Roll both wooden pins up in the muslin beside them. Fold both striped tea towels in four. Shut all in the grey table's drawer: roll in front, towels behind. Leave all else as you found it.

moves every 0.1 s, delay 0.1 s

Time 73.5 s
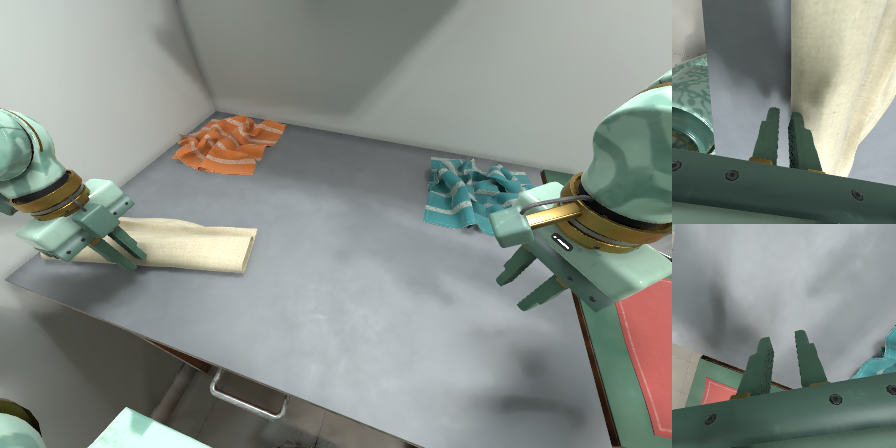C550 R556576288500600500463500593024e619532254 L418595310517598495531500595012e364531256 E518550

L500498500500498502500
L499496500500497502500
L499496500501495503500
L499497501501493505500
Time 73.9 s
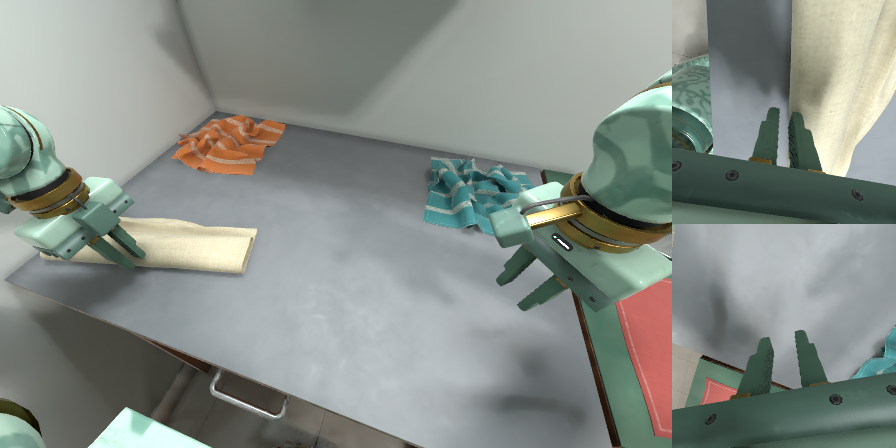C550 R556576288500600500463500593024e620532253 L418594310515599495528501596012e365531256 E518550

L500499503501492506500
L499500506502491507500
L499500507502490508500
L500499506502491507500
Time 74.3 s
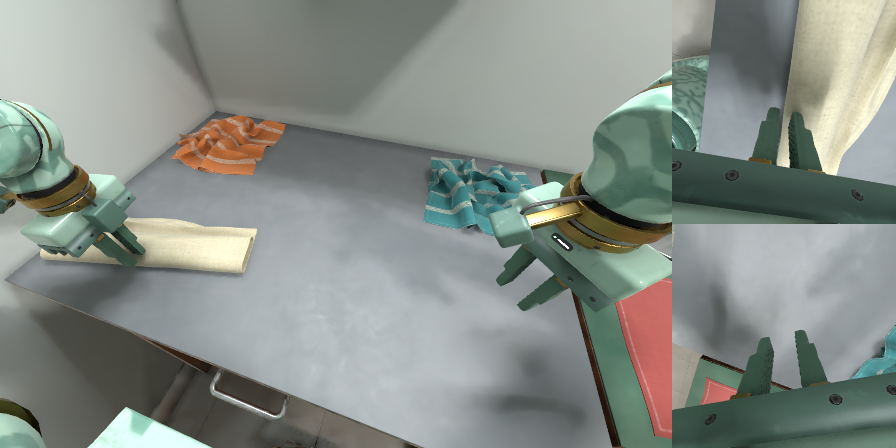C550 R556576288500600500463500593024e620532254 L417593312506600499516500599012e365531259 E518550

L500500504501494505500
L500502502
L500504501500499501500
L500504500
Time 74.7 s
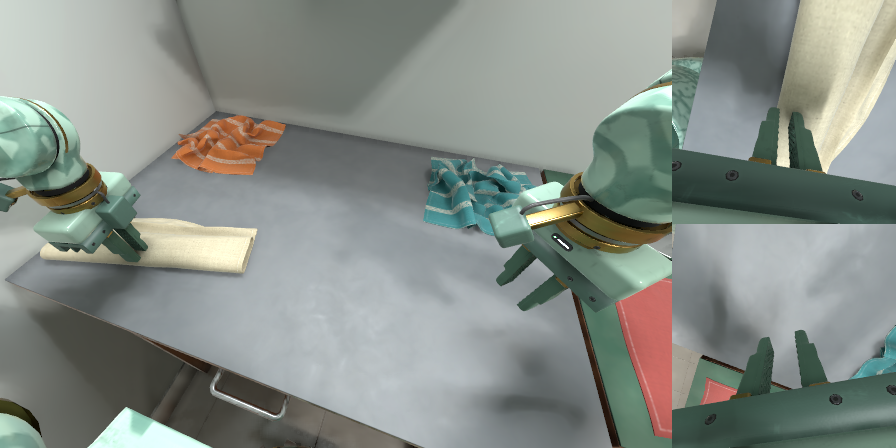C550 R556576288500600500463500593024e620532254 L418594313500600500508500600012e366532263 E518550

L500504499
R500500500
hold
hold
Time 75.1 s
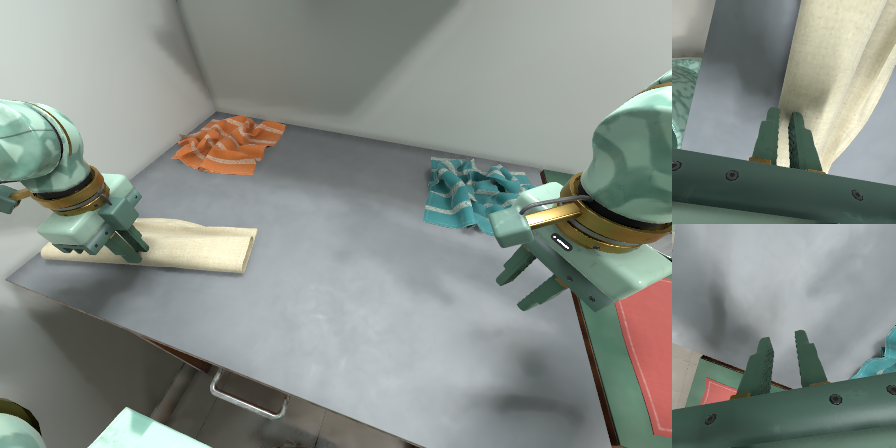C550 R556576288500600500463500593024e619532254 L417595314500600500508500600012e366532263 E518550

hold
L500504501
L500503503
L500503505
L501504508
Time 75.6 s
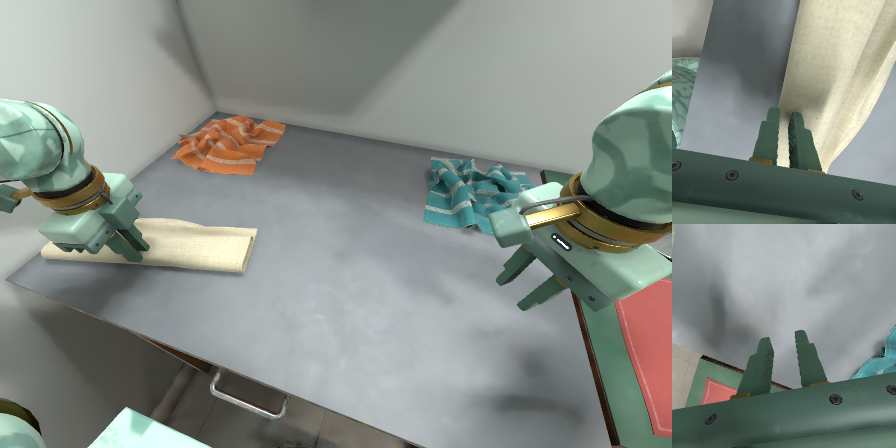C550 R556576288500600500463500593024e619532254 L418594314500600500508500600012e366532264 E518550

L501504511
L501504512
L501504513
L501503513
